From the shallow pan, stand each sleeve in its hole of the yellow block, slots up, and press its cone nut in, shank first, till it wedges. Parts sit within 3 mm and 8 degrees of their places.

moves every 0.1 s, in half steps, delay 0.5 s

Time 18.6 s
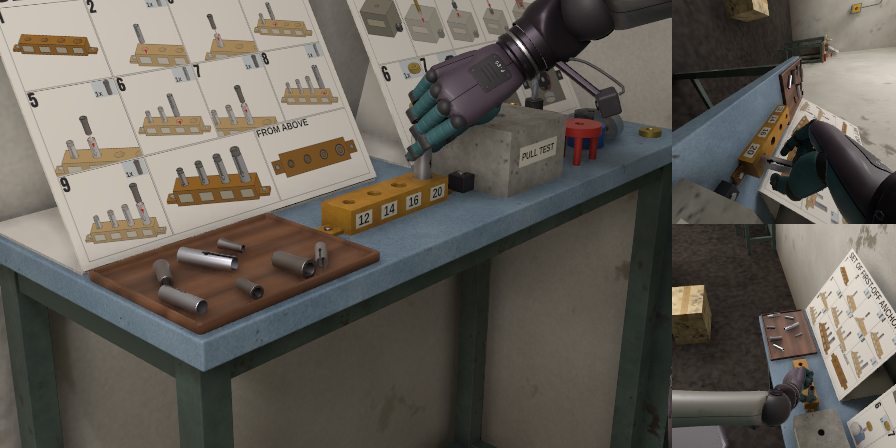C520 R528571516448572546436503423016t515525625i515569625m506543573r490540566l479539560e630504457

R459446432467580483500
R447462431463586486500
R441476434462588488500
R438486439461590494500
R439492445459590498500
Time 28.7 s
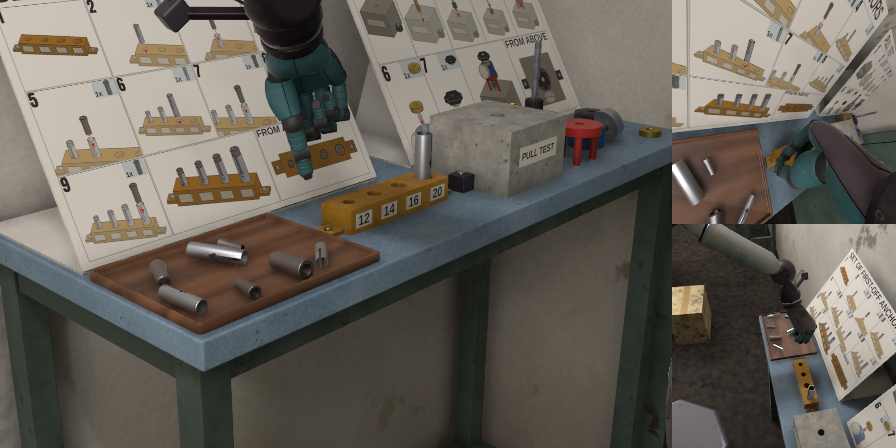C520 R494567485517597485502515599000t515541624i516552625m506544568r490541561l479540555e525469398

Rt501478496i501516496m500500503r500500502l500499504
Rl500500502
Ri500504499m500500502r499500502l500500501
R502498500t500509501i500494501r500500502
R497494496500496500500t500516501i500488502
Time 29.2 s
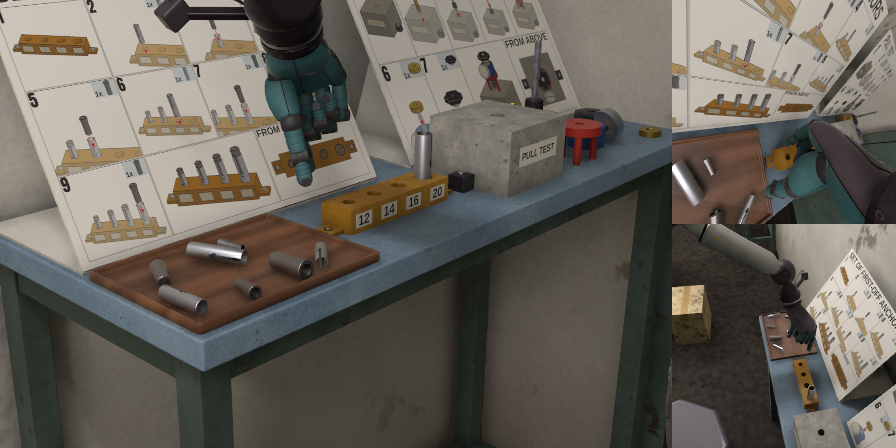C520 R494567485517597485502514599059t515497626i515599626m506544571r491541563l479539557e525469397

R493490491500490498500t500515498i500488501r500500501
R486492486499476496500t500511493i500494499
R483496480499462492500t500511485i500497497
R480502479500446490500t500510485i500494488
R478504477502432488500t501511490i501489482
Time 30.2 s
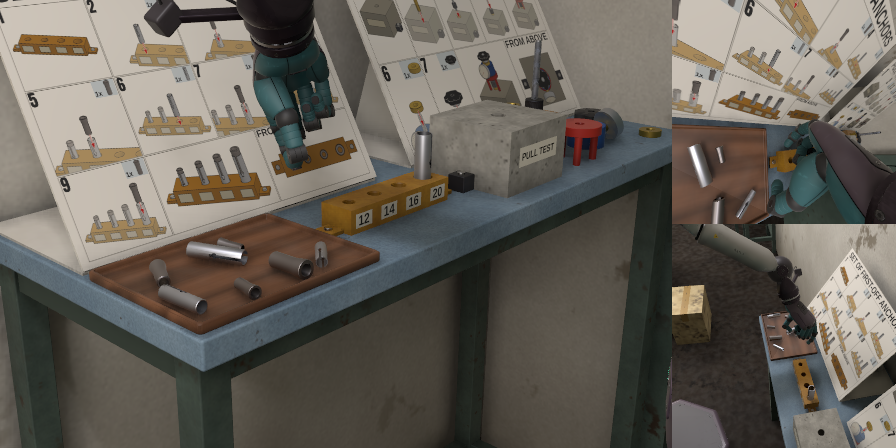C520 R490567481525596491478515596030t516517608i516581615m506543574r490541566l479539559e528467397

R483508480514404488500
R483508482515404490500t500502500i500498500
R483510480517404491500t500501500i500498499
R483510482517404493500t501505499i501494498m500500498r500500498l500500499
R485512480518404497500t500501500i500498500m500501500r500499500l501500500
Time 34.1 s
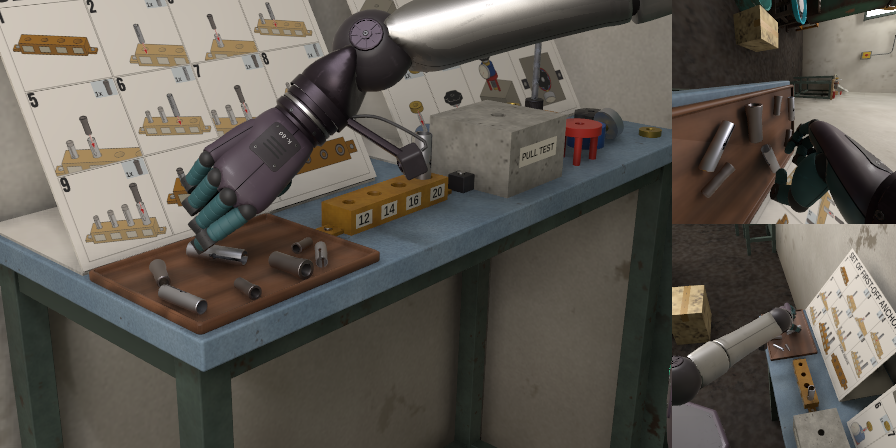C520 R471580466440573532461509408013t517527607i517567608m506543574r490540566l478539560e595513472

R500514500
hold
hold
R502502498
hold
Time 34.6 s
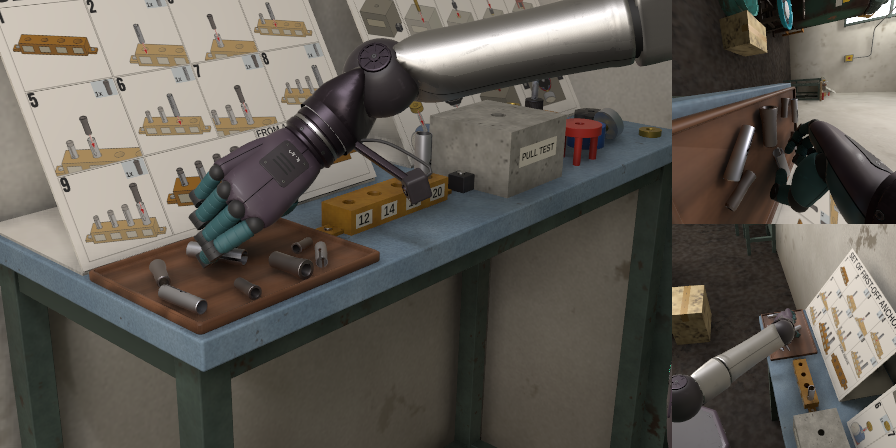C520 R472585466437573526462500407013t517527607i517567608m506543574r490540566l478539560e598524474

hold
Rt501505500i501495500
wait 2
Ri500495500
hold
Rt500501500i500495500
Rt500502500i500495500
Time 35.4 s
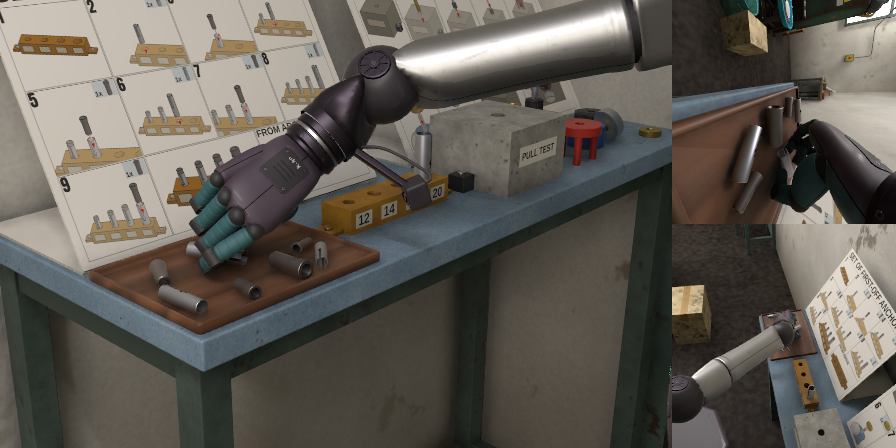C520 R472586466437573526462500407012t517528606i517567608m506543574r490540566l478539560e598525474

Rt500499500i500499500
Rt501501499i501498499m500500499r500500499l500500499
Rt501504498i501496498m500500497r500500497l501500497
Ri501494497
R504496501m500500497r500500497l501501497
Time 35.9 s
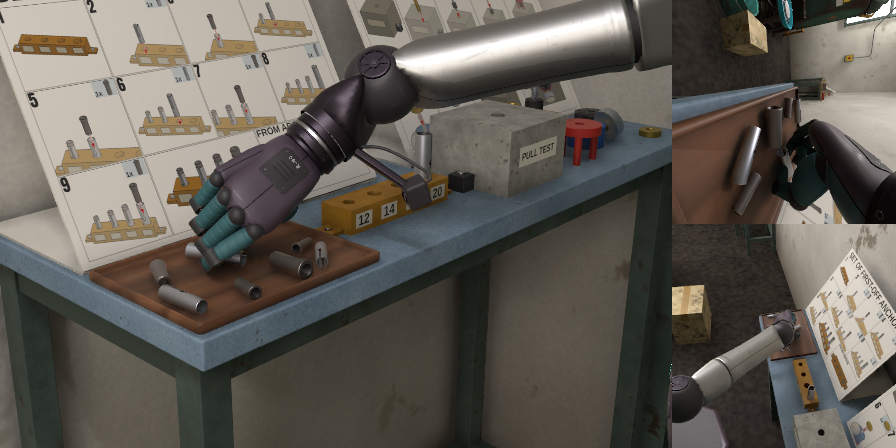C520 R472586466437573526462500407005t517532606i518561608m506543574r490540566l478539560e597525474

R507488503500498498500t501505498i501494498m500500497r500500497
R511476508499494494500m500500497r500500497l500500498
R519466515498490488500i501495498m500500497r500500497l500500498
R530460524497484478500t500502499i501497499m500500497l500500498
R540458532495476468500i500497499m500500497r500501498l500501498
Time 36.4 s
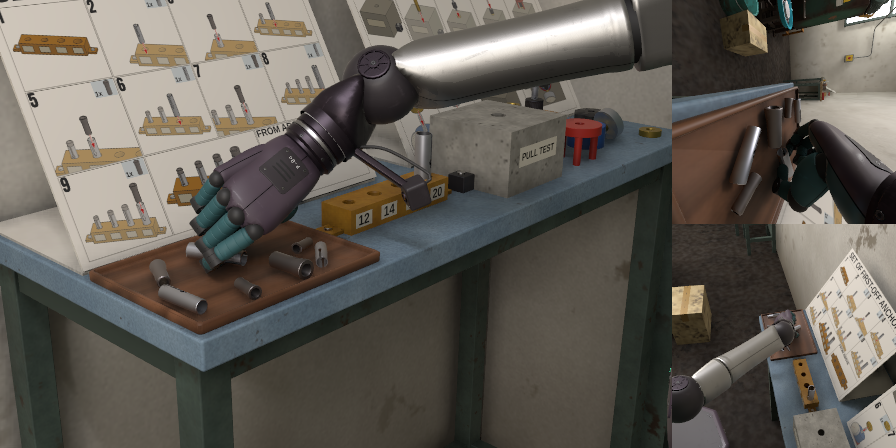C520 R472586466437573526462500407003t518533605i518560607m506544572r490540563l479539557e597525474

R547460541495468458500m500501498
R552460544498462450500r499502500
R556464548503454441500t500503499i501496498r499501500
R560464549506450434500i501495498m500500499r500501499
R561466551513446429500t500504498i501495497r500501498l500501499
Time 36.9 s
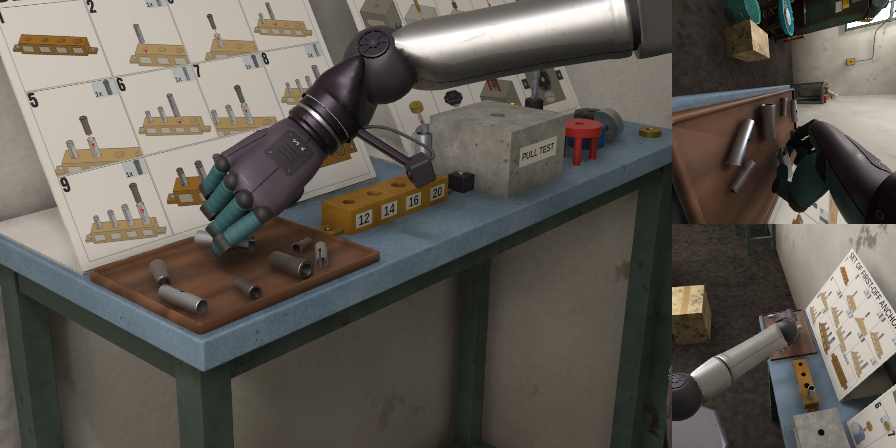C520 R475582469441578521467501405003t518533606i519560608m507544567r490540559l479540554e597520473

R560468549519446428500t500505498i501494497m500500498
R560470549525446429500l500501499
R560474547531446430500
R560476549536446434500r500501499l500500499
R562478549543444437500e421452460
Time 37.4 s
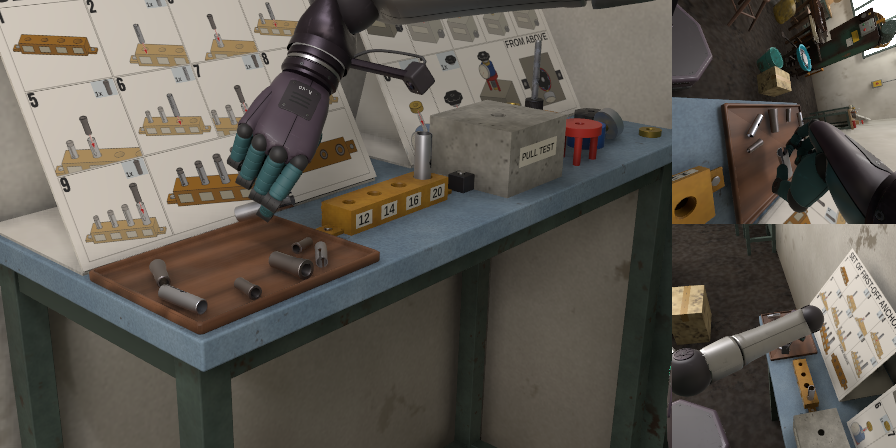C520 R486576478467594509496508400004t518533606i518560608m507544565r490542558l478541553e581510472

R565480551548444442500e436436453
R567482552554444447500e454426451
R572484556555446453500e475428455
R576488559556450459500
R576496561552456468500
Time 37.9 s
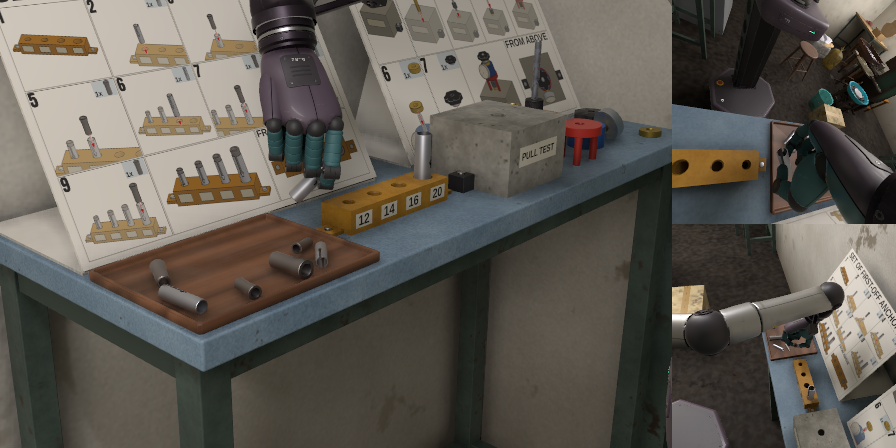C520 R499572488505597522537519409004t518533606i518559608m507544563r490543556l478542551e561502466

R574504557545462475500
R560514545532472483500
R543520532520482489500
R525518518
Rt500503498i501496498m500501500
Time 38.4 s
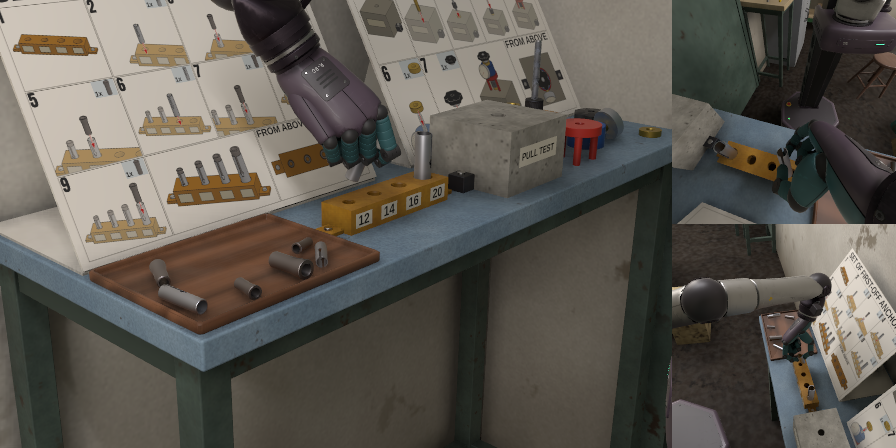C520 R512568500520579558572528437004t518533606i518559608m507544563r490543556l478542551e557489458

Rt500502499i500498499m500500501r500499501l501499501
Rm500500502r500499502l501499502
Rm500499503r500499502
Rr500499502l500500502
hold
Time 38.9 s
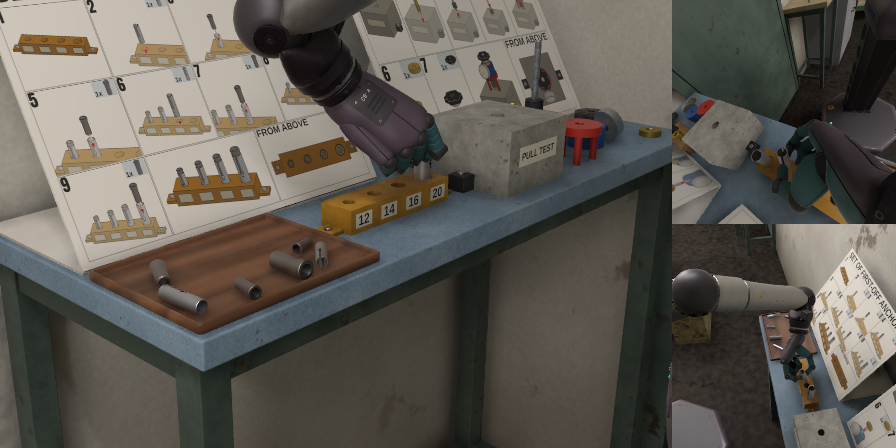C520 R521571509517565574583531454004t518533606i518559608m507545563r490543556l478542551e559486457

R500506500496500499500
R499512504493498497500
R497516505
R498514502
R500510500
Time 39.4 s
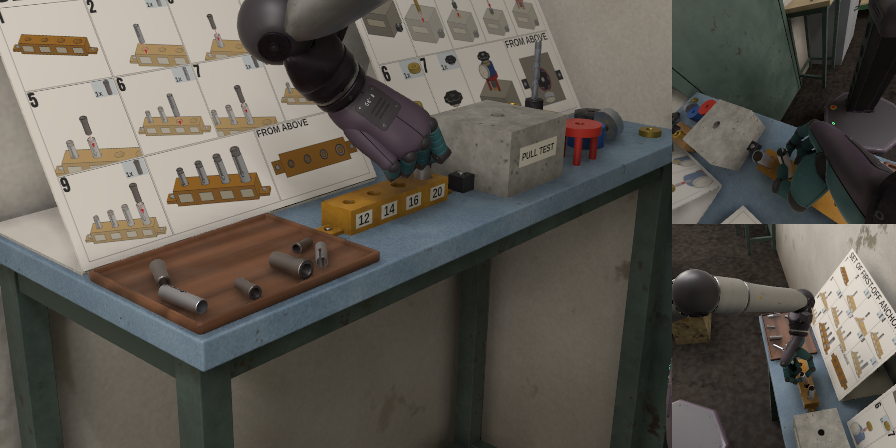C520 R522571509517565574584531454004t518533606i518560608m506544566r490542559l478541553e559486457

R502506498
R504504497
R505502495498500500500
R506502497495500495500e497512507
R504500497492500487500e487520506
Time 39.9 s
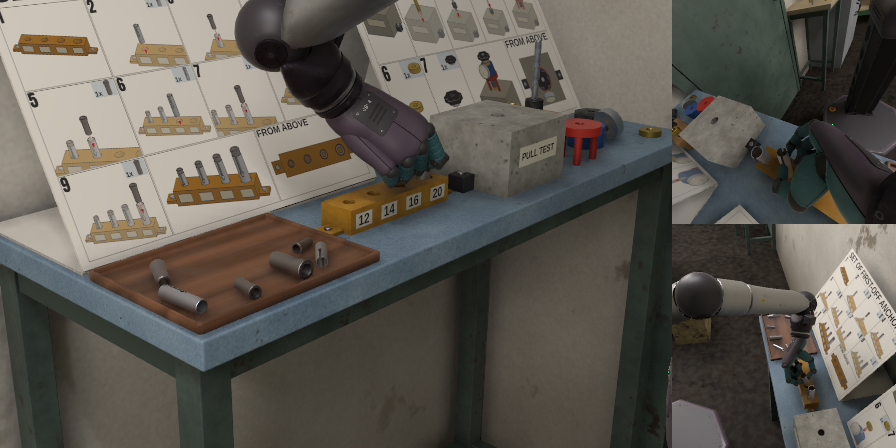C520 R521574510517567572584528454004t518533606i518560608m506544566r490542559l478541554e558489458

R498500500486500476500
R492500503483500468500
R488502504480500465500
R487504506483502466500e430546491
R490508504485500472500e440538489
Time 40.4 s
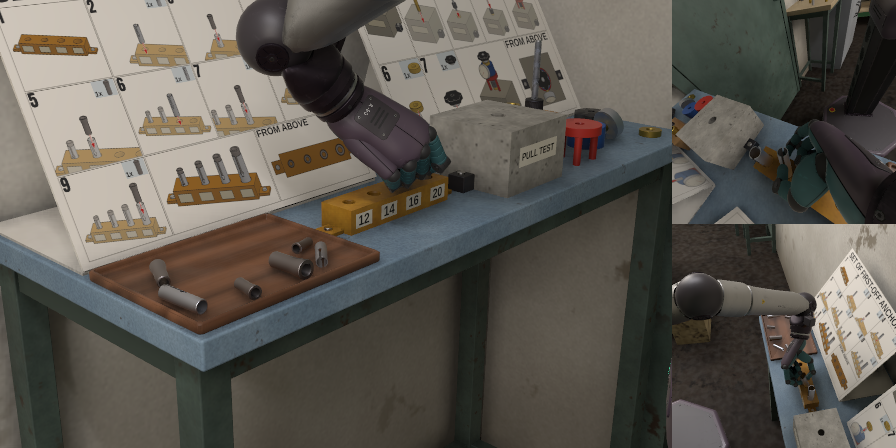C520 R522574509518568572585527454004t518533606i518560608m506544566r490542559l478541554e558489458

R492512503491500481500
R498516500
R500516500
hold
hold
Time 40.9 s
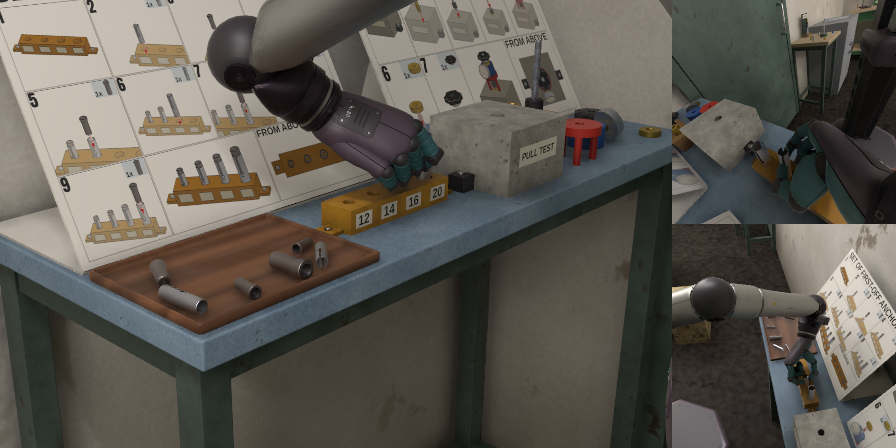C520 R521575510533570563588502452004t518533606i518560608m506544566r490542559l478541554e547498458

hold
hold
Rt500501500
Ri500499500
Rt500499500i500501500
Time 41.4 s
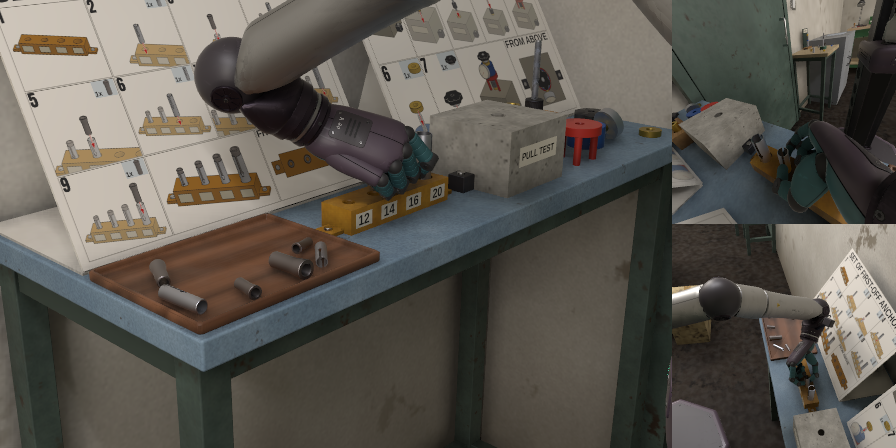C520 R520578510536570562588497452004t518533606i518560608m506544566r490542559l478541554e544500458

Rt500497500i500503500
Rt500495500i500505500
Rt500494501i499506499m500500504r500500502l500500502
Rt500497500m500500506r500500503
Rm500500506r500500504l501498503
Rl501498503
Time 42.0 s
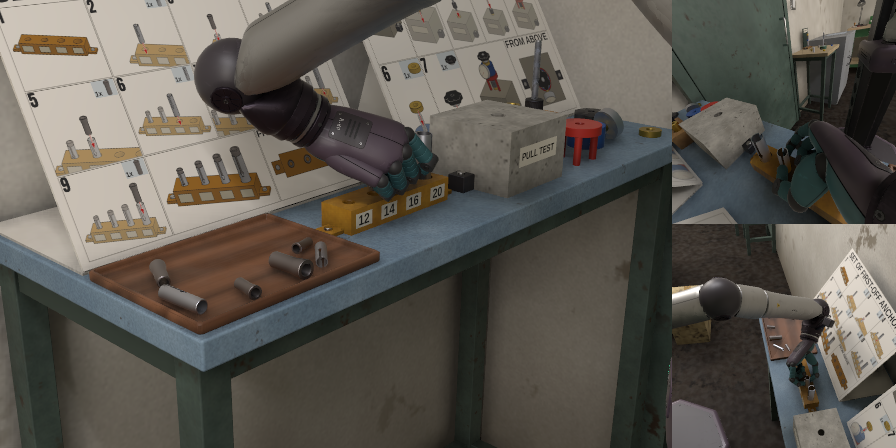C520 R520578510536570562588497452005t518532606i518561608m506544566r490542559l478541554e544501458

Rm500500502r500500502l501499503
R500498498r500500502
R492494489500504502500
R480488479501508504500m500500501r500499501l500500501e482498489
R464486465500520512500r500499501e471498482
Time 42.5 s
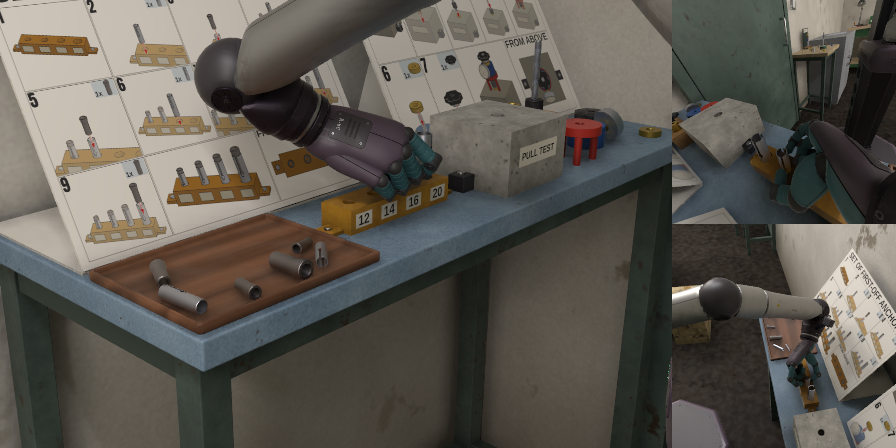C520 R520578510536570562588497452014t518527606i517568607m506544573r490541563l479539558e544501458

R450486453501534520500e467504481
R439488447499550531500
R434492442498562539500
R432494440495570545500
R432496440492578550500
R432496442488582553500
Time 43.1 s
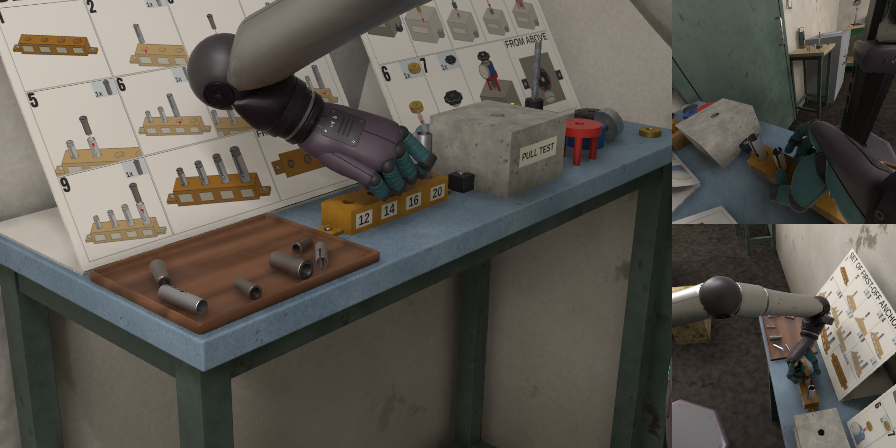C520 R517577507537571560585500447014t518527606i517568607m506544574r490541566l479539559e541500456

R434496444484584555500
R435496446482586553500
R437498445480586552500
R437498445477590546500e573502537
R437500445476592540500
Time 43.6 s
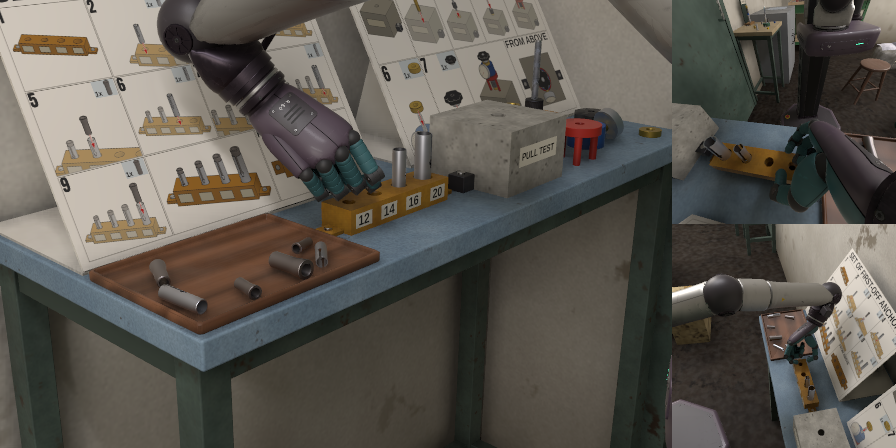C520 R504576495539582542553517417014t518527606i517568607m506544574r490540566l479539560e540503457

R434500444475594534500i500499500
R434500442474596526500
R432500440477598518500
R429502436477600508500
R425506435482598499500
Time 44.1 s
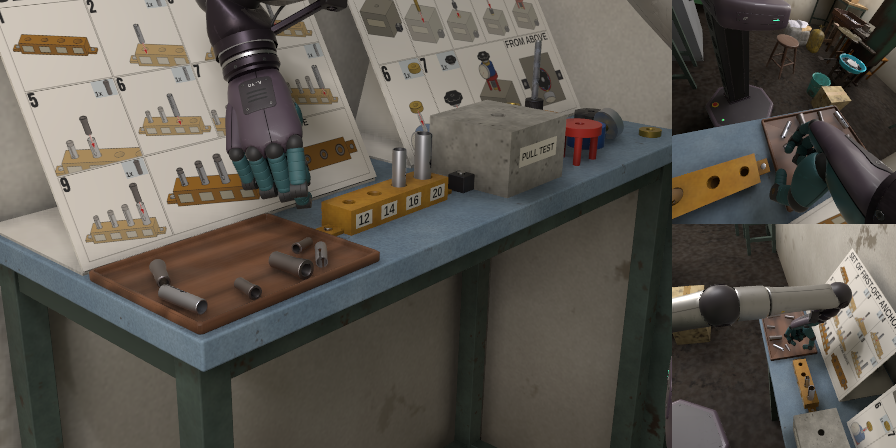C520 R491577484524596513495514401014t518527606i517568607m506544574r490540566l479539560e551503462

R422508431485592492500
R424510431490582489500
R427512433494570487500
R438514441496550490500
R452514455499530494500
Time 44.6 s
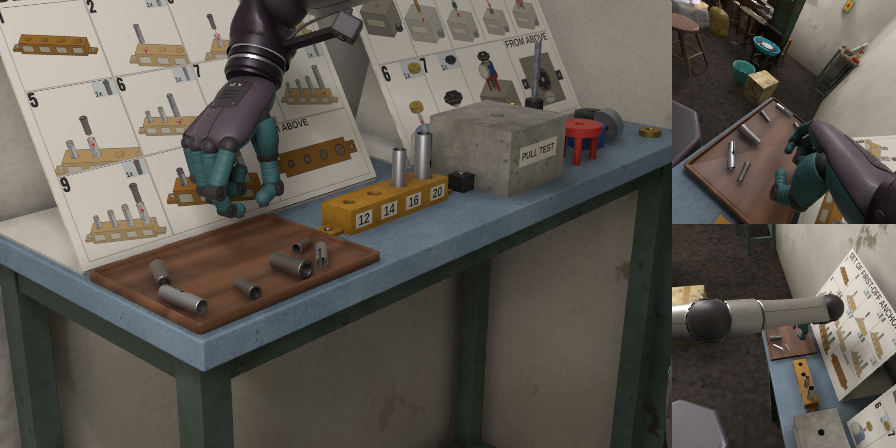C520 R479577473511599489441498419013t518527606i517567607m506544574r490540566l479539560e561501465

R471512470500514498500
hold
hold
hold
hold
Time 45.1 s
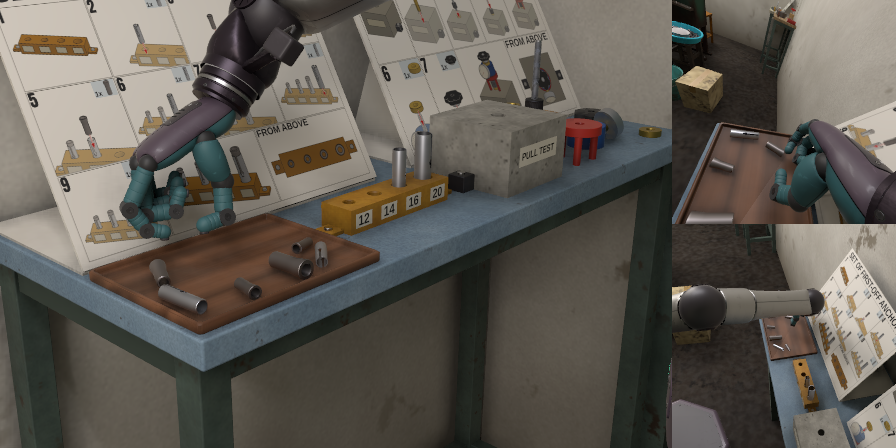C520 R463580459509597476408499461013t518527606i517567607m506544574r490540566l479539560e558493460

R502510500500502500500
R502522500
R502532500
R502532498
R502528498
R502520498
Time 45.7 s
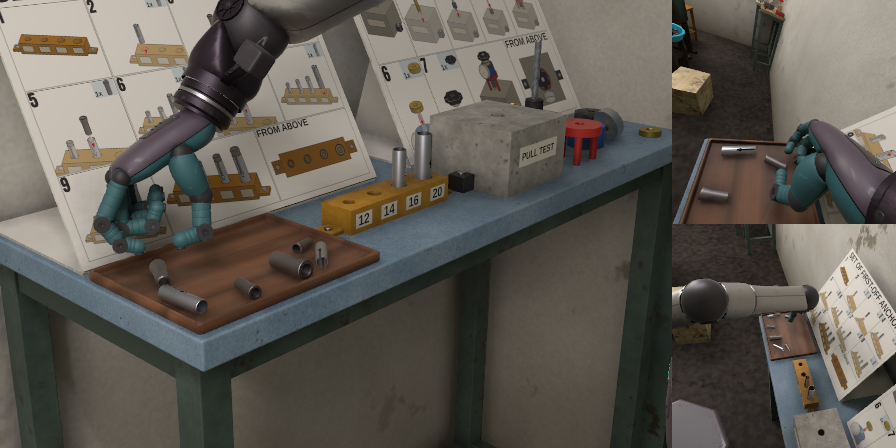C520 R461581456509597476406500465013t518527606i517567607m506544574r490540566l479539560e557492460

hold
hold
hold
R502500500
hold
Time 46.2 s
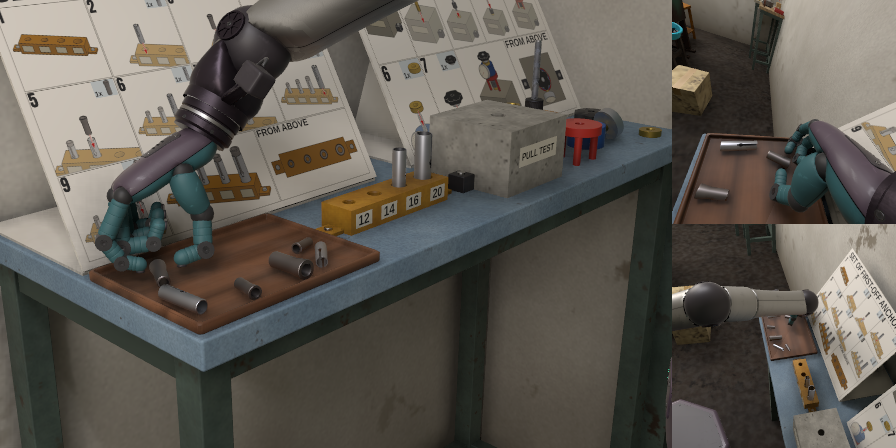C520 R461586456509597475406500466013t518527606i517567607m506544574r490540566l479539560e556495461

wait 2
Rt500505500i501495500
hold
Ri501495500
Ri500495500
Rt500501500i500496500
Rt499502500i500495500
Rt500499499i500499499
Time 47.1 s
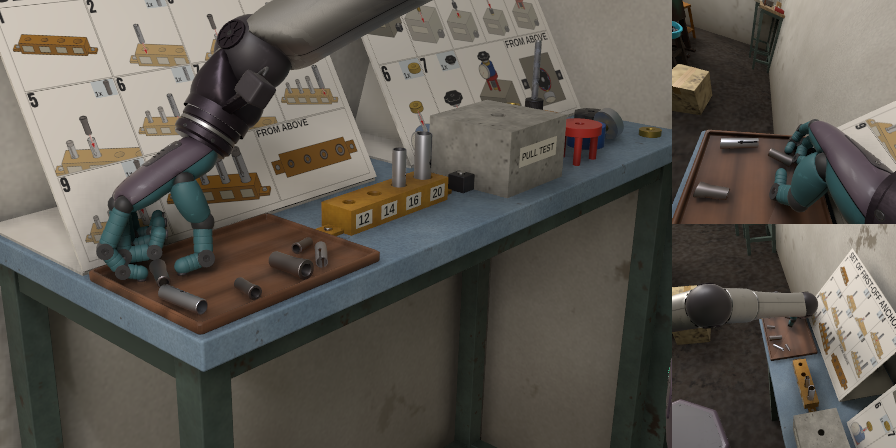C520 R461587456509597476406500466012t518528606i518566607m506544574r490540566l479539560e556496461

Rt500502498i500498498m500500498r500500499l500500498
Rt501505497i501496497m500500497r500500497
Rm500500497l501500497
Rt500505499i501494498m500500497r500500497
R502492500m500500497r500500497l501501498
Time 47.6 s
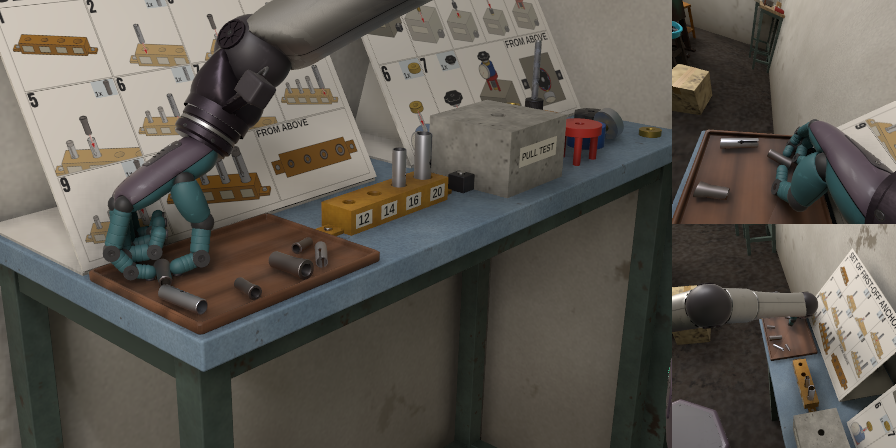C520 R461587456509597476406500466004t518532606i518559608m507544574r490540566l479539560e556496461

R505484503502500500500m500500497r500500497l500500498
R511474508506500499500m500500497r500500497l500500498
R521468515510500500500m500500497r500500497l500500498
R535462527518500501500
R549458539529500502500m500500497r500501498l500501498
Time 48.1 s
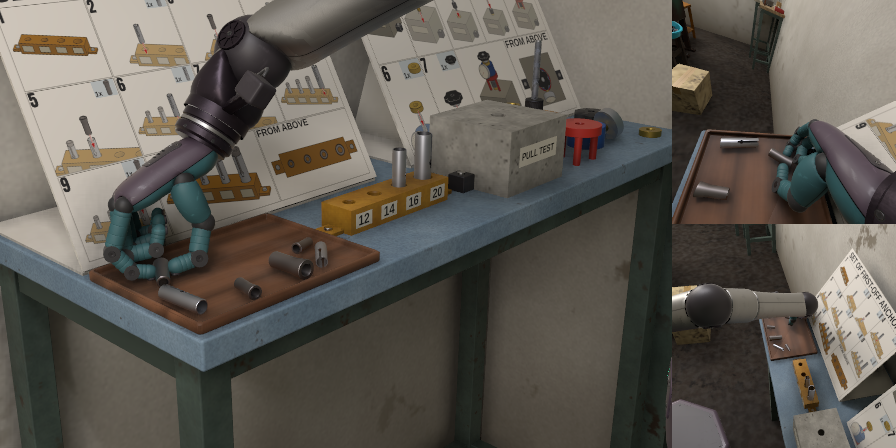C520 R461588456509597476406500466002t518534605i518558607m507544570r490540562l479539556e556496461

R563454553543500501500
R575452563557500501500
R584452570569500501500m500501498r499501499l500501499
R588454573579500500500
R591460575585500501500
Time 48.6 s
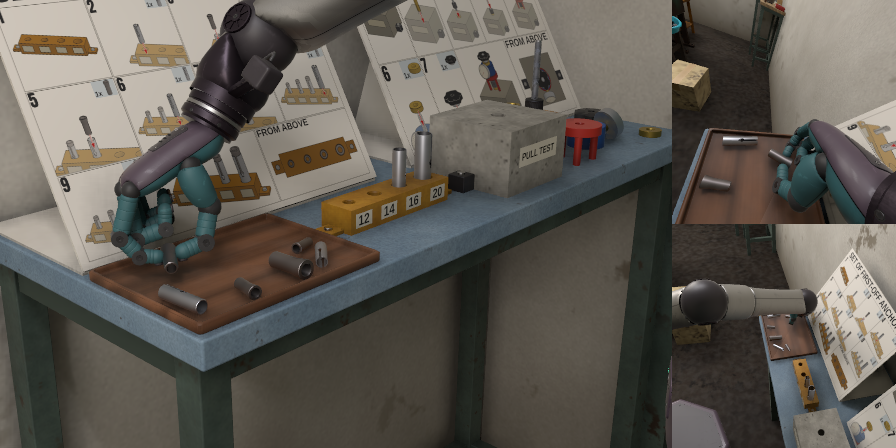C520 R464583459508598482406502466002t518534606i518558608m507544566r490540558l479540553e560489459

R588464573587500500500r500502499
R581468564579500502500
R569470554569500501500
R562474547561500502500
R558478546557500501500
